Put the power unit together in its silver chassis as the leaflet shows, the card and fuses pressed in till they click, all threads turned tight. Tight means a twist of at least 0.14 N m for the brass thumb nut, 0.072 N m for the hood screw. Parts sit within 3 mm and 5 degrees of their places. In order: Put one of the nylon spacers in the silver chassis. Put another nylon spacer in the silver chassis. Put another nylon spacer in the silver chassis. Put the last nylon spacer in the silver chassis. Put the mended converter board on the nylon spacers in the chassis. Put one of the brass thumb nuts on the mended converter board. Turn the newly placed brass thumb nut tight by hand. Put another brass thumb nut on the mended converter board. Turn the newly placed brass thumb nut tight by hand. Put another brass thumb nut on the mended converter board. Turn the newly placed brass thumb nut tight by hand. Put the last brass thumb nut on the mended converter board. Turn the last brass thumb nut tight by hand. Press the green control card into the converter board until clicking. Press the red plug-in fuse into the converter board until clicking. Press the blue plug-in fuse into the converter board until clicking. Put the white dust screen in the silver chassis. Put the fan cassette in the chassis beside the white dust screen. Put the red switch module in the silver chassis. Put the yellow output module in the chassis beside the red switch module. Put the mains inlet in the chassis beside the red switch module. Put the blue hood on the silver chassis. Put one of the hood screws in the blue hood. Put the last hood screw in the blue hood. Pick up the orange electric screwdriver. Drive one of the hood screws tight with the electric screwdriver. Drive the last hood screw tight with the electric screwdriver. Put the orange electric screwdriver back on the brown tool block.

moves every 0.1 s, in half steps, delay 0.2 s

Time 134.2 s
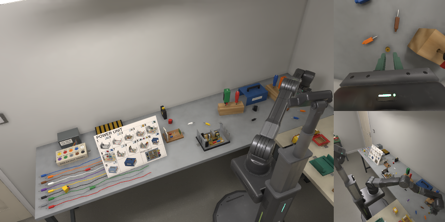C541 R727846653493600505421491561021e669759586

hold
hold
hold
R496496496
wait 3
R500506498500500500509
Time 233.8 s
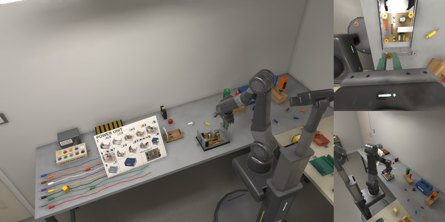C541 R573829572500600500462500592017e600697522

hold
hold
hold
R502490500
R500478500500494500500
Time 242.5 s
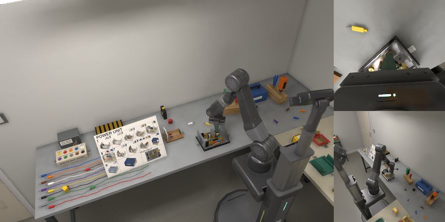C541 R561852589500600500595500469000e576711549

R502506498500618500500
R502506498500622500500
R502506498500624500500
R502506498500624500500
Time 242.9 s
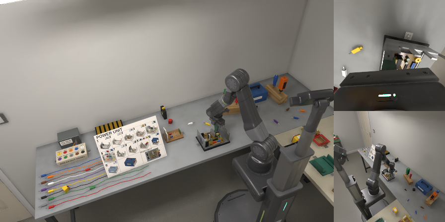C541 R561852589500600500550500413000e576711549

R502506498500622500500
R502506498500622500500
R500506498500624500500
R500506498500624500500
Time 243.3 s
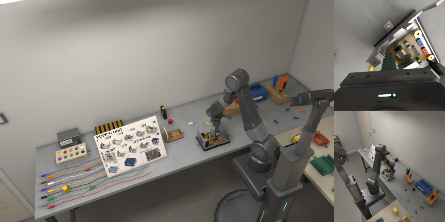C541 R561852589500600500464500407000e576712549

R500506498500622500500
R500506498500622500500
R500506498500624500500
R500506498500624500500
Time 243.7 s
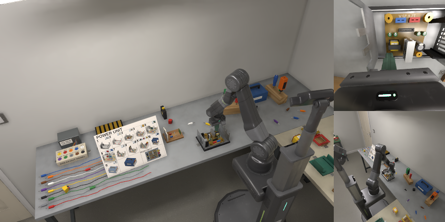C541 R561852589501600500405501470000e576712549

R500506500500622500500
R500506500500622500500
R500506500500624500500
R500506500500624502500
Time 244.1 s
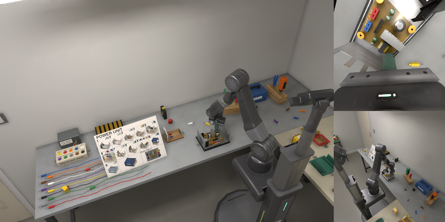C541 R561852589501600500417501556000e576712549

R500506500500622500500
R500506500500622500500
R500506500500624500500
R500506500500616500500
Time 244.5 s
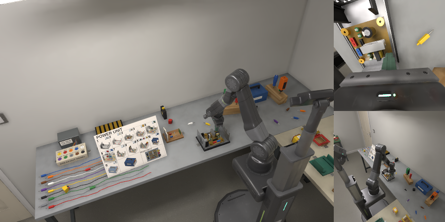C541 R561852588500600499491501600000e576712549

R500506500500574500500
hold
hold
hold
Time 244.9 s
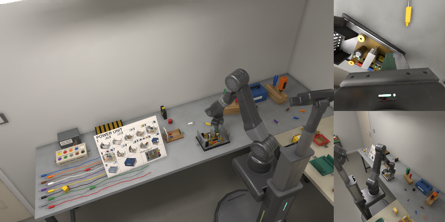C541 R561852588500600499553501585000e576712549

R502500500500490500500
R502496500500474500500
R502494500500438500500
R500494498500404500500
R500498498500386502500
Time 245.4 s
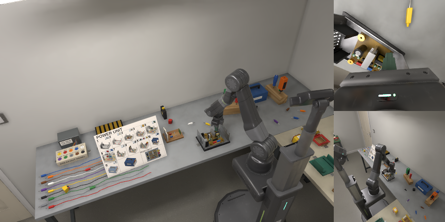C541 R561852589500600500550500586000e576712549

R502500498500382502500
R502500500500380500500
R502498498500380500500
R500498498500380500500
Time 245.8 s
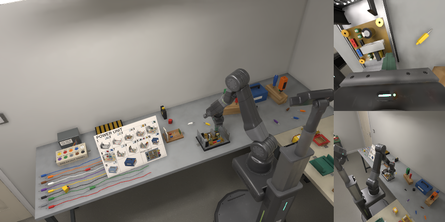C541 R561852589500600500472500596000e577711549

R502500498500382500500
R502500500500382500500
R502500500500382500500
R502498498500380500500
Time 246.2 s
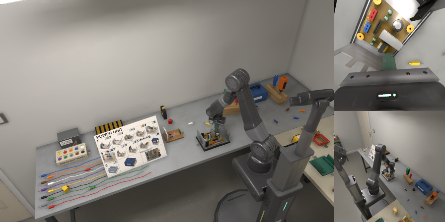C541 R561852589500600500408500540000e577711548

R502498498500380500500
R500498498500380500500
R500500500500382500500
R502500500500382500500
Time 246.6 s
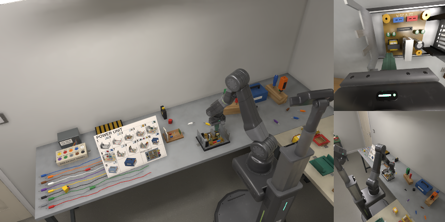C541 R561852589500600500411500455000e577711548

R502500500500382500500
R502498498500380500500
R500498498500380500500
R502498498500382500500
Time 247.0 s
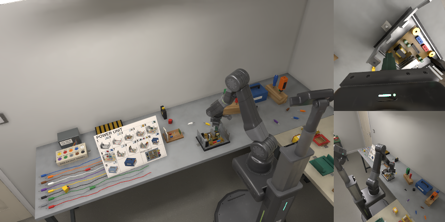C541 R561852589500600500477500403000e577711548

R502500498500382500500
R502500498500380500500
R500500498500380500500
R500498500500382500500
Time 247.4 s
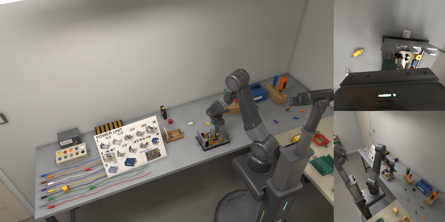C541 R561852589500600500560500420000e577711548

R502498500500382502500
R502500498500380502500
R502504498500390500500
R500506498
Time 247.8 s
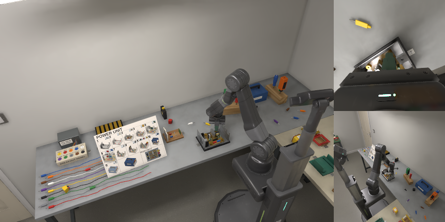C541 R561852589500600500600500495000e577711548

R500506500500498500500
R500504500500556500500
R500506500500598500500
R500506500500618500500
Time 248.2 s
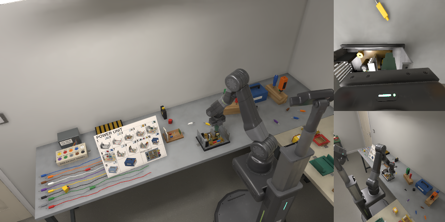C541 R561852589500600500592500539000e576712549

R500506500502622500500
R500506500502622500500
R500506500500622502500
R500506500500622502500
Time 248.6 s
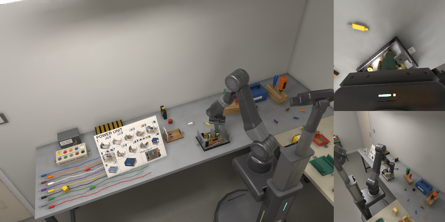C541 R561852589500600500593500464000e576712549

R502506500500622500500
R502506500500622500500
R502506500500622500500
R500506500500622500500
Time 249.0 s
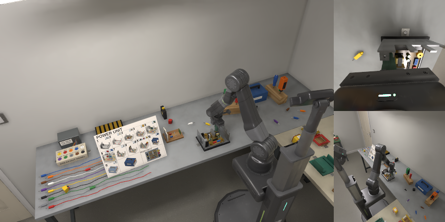C541 R561852589500600500532500405000e576712549

R500506500500622500500
R500506500500622500500
R502506500500622500500
R502506500500622500500
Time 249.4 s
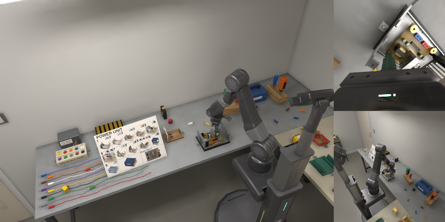C541 R561852589500600500448500415000e576712549

R502506500500622500500
R502506498500622500500
R502506498500622500500
R502506498500622500500
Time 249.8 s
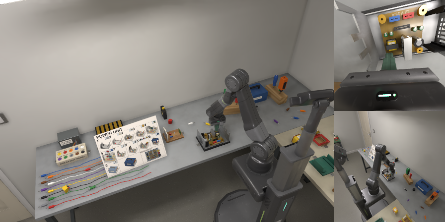C541 R561852589500600500401500485000e576712549

R502506498500622500500
R500506498500622500500
R500506498498622500500
R500506498498622500500
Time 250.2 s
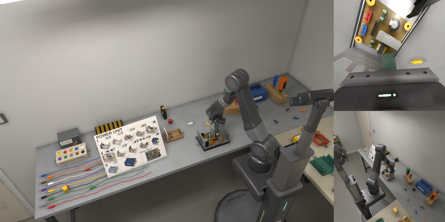C541 R561853589500600500425500567000e576712549

R502506500500622500500
R502506500500622500500
R500506500500614500500
R500506498500574500500
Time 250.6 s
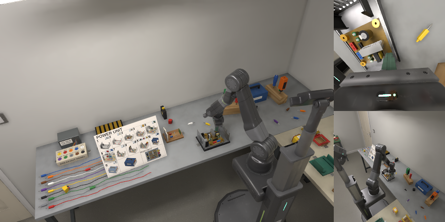C541 R561853589500600499493501600000e576712549

hold
hold
hold
R502500498500492500500
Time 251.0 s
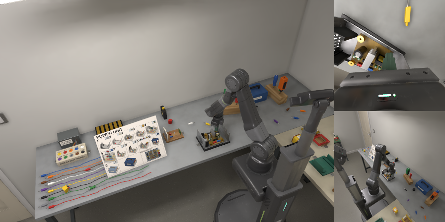C541 R561853589500600500554500584000e576712549

R502496498500476500500
R500494500500440500500
R500496500500404500500
R502498498500386500500
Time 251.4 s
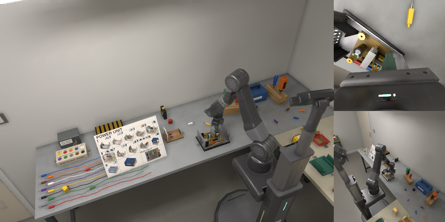C541 R561852589500600500542500591000e576712549

R502498498498382500500
R502498498498380500500
R502500500500380502500
R502500498500380502500
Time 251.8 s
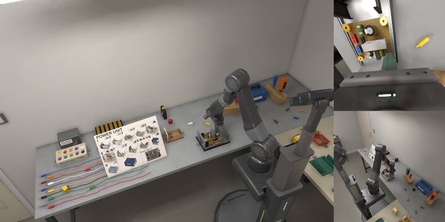C541 R561852589500600500472500596000e577711549

R502498498500382500500
R500498498500382500500
R500500500500382500500
R502500500500380500500
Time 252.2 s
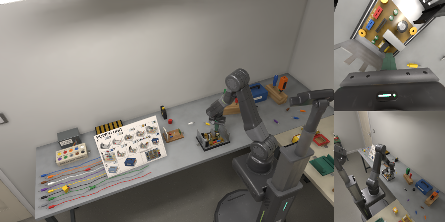C541 R561852589500600500405500530000e577711549

R502500498500380500500
R502498498500382500500
R500498498500382500500
R500500500500380500500
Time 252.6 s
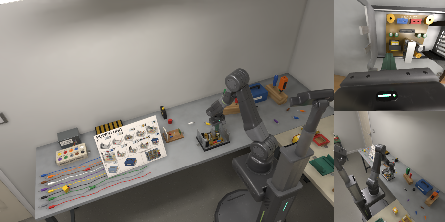C541 R561852589500600500416500446000e577711549

R502500500500380500500
R502498500500382500500
R502498498500382500500
R502500498500380500500
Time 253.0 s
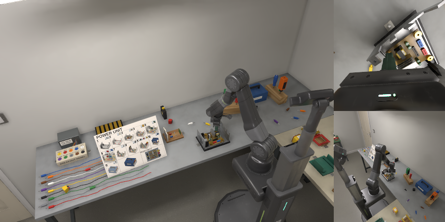C541 R561852589500600500488500401000e576711549

R502500498500380500500
R500498498500382502500
R500498498500382502500
R502500500500380500500
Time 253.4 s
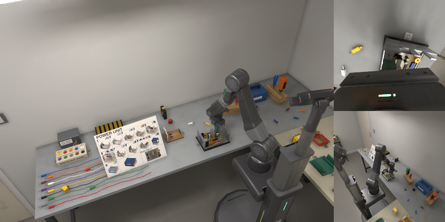C541 R561852589500600500569500427000e576711549

R502500500500380500500
R500500498500382500500
R502502498500392500500
R502506498500438500500
